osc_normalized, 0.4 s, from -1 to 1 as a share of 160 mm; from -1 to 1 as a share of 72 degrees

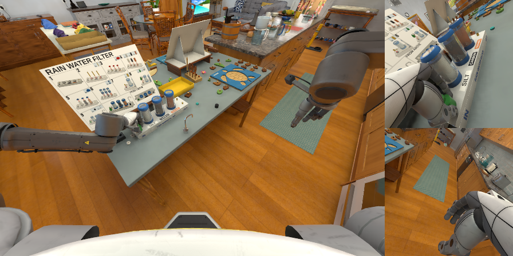R 459 -403 241, 0 0 -100, 50 -87 0, 46, tips 14 20 134, 26 82 136, 7 82 135, -11 43 71. L 574 280 59, 14 -1 -99, -99 2 -14, 20, tips 16 -33 133, 19 -67 134, 5 -72 136, -11 -47 61. Base. Head 0 50. Camera 129 -3 594, 64 0 -77, 0 -100 0

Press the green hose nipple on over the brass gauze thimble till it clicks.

[-0.001, 0.001, 0.000, 0.000, 0.000, 0.000, 0.12, 0.000, 0.000, 0.000, 0.000, 0.000, 0.000, 0.000, 0.000, 0.000, 0.000, 0.000, 0.000, -0.001, 0.001, 0.053, 0.000, 0.000, 0.000, 0.94, 0.000, 0.000, 0.000, 0.000, 0.000, 0.000, 0.000, 0.000, 0.000, 0.000, 0.000, 0.000, 0.000, 0.000, 0.000, 0.000, 0.000]
